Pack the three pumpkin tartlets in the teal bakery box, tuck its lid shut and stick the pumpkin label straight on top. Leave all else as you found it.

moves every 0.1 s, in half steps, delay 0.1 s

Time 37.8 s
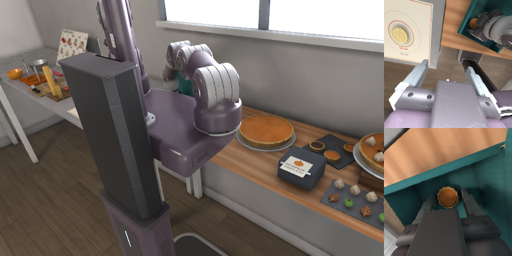C532 R460672550491598519589500546066e485576485 L420606545500600499576500435094e433502495

hold
hold
R502484496
R502464496
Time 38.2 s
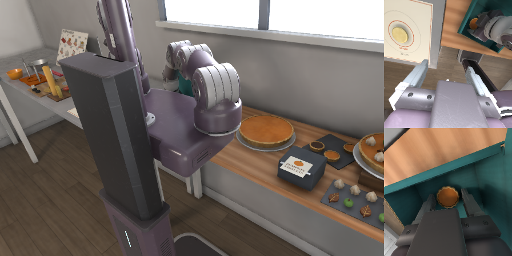C532 R460672549490598519589500546066e485574485 L420606545500600499576500435094e433502495

R500432498
R502410496
R505400491
R512404481498500500500
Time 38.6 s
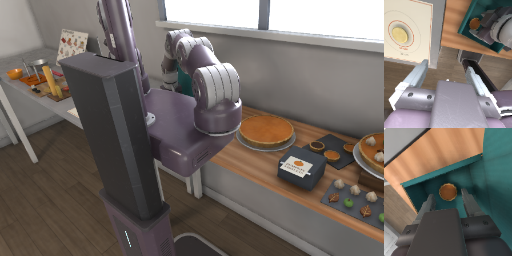C532 R460657549490598519589500546066e485559483 L420606545500600499576500435094e433502495

R530430457
R548460431496500498500
R558482416
R562494412496500498500e526434477 Le498502502
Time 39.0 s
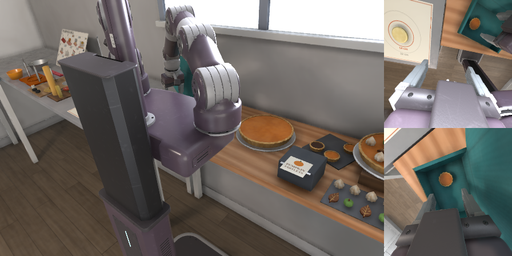C532 R469644537491598518589500546066e490540477 L420606545500600499576500435094e433502495

R564500410494500497500
R566500409494500497500
R565500407
R566500409496500498500
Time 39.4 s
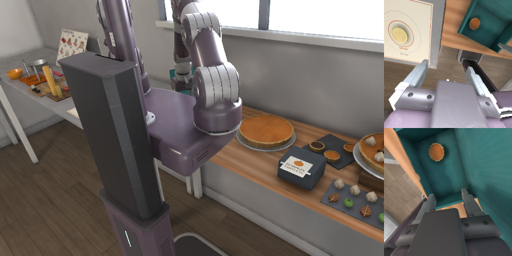C532 R481644520492598515589500546066e497529472 L420606545500600499576500435094e433502495

R566500411494500497500
R568500413
R574500417496500498500
R581502420494500497500
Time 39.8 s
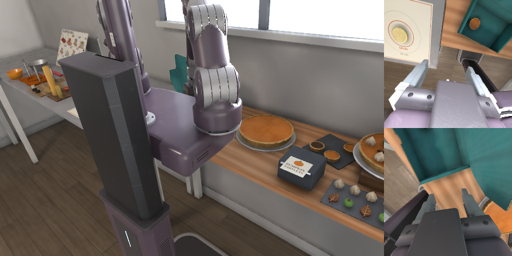C532 R496644502493599513589500547066e505523465 L420606545500600499576500435094e433502495

R587502427
R592502433496500498503
R597502439496500496500
R599502446
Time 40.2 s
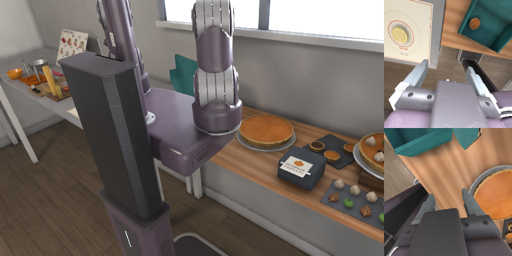C532 R515644488494599510588501547069e518521457 L420606545500600499576500435094e433502495

R600502452496500496500
R602502452
R602502452496500496500
R602500454496500496500
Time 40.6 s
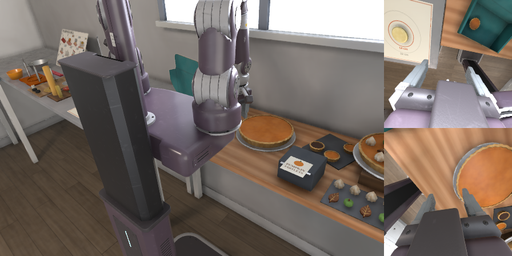C532 R536644479495600508588501547069e531521451 L420606545500600499576500435094e433502495

R602500454496502496500e567500484 Le500502500
R602500454495502494500
R602502454
R604502456496500496500
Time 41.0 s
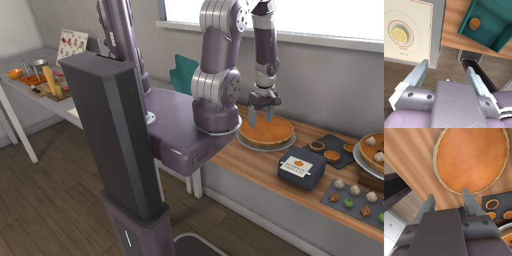C532 R558644470496600506588500547069e545522446 L420606545500600499576500435094e433502495

R602500454496500496500
R602500454496500496500
R602498454496500496500
R602498454496500496500
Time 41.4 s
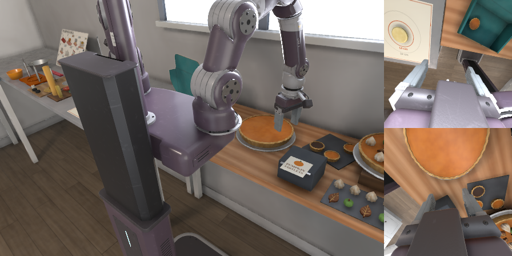C532 R580644461497600504588501547069e557525439 L420606545500600499576500435094e433502495

R600500454496500496500
R600502456496500496500
R596512457496500496500
R589528461
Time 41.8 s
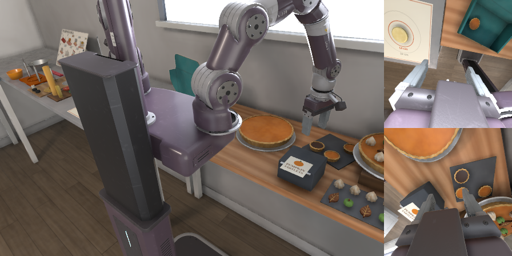C532 R602645453498600502588501547069e567532434 L420606545500600499576500435094e433502495

R564554472498502496500
R538574482
R515568491
R504546496
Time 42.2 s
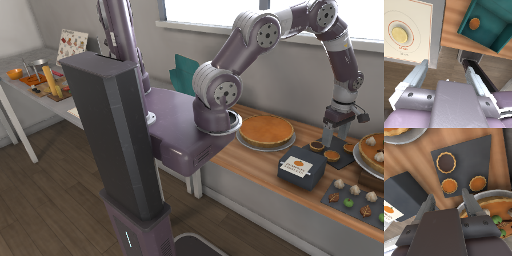C532 R613658448499600500588501547069e576545433 L420606545500600499576500435094e433502495

R500522498
hold
hold
hold
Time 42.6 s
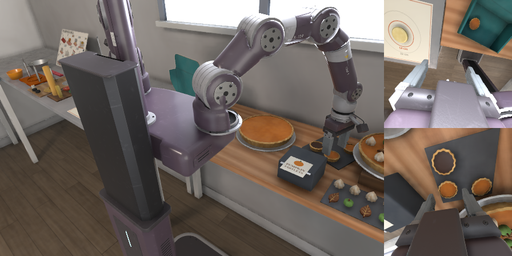C532 R614662448500600500588500547069e577547433 L420606545500600499576500435094e433502495

R498508500
R498520500
R498530498
R498536498500500500497
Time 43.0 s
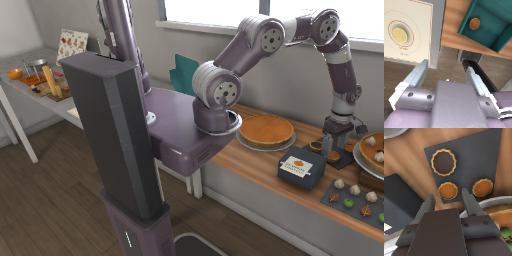C532 R614665448500600500588500547069e578550434 L420606545500600499576500435094e433502495

R498532498
R498524498500500498497
R498512498
hold
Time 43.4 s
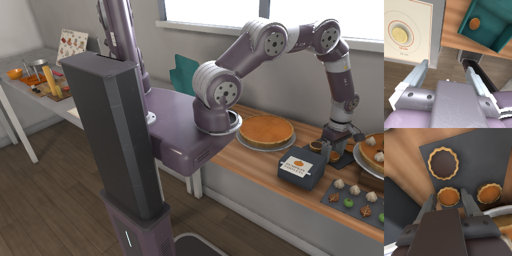C532 R613672448500600500589500547063e579555434 L420606545500600499576500435094e433502495

hold
R498498498500500500497
R500498498500500500496
hold
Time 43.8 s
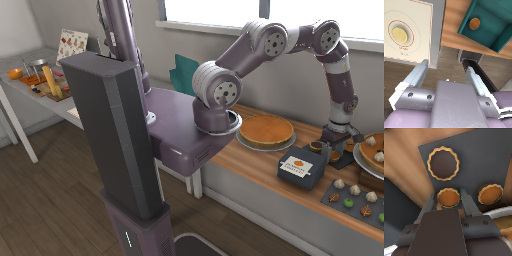C532 R613672448500600500589500547059e579555434 L420606545500600499576500435094e433502495

R498498500500500500497
R498498500
R498498498500500500497
hold
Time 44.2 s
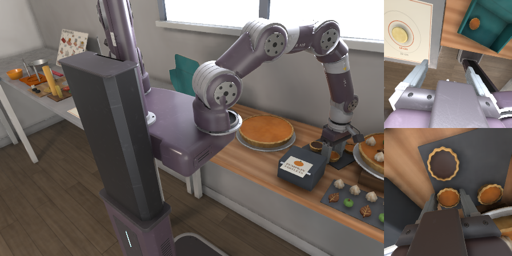C532 R613672448500600500589500546053e579555434 L420606545500600499576500435094e433502495

hold
R500498500502500500497
hold
R498498498500500500500
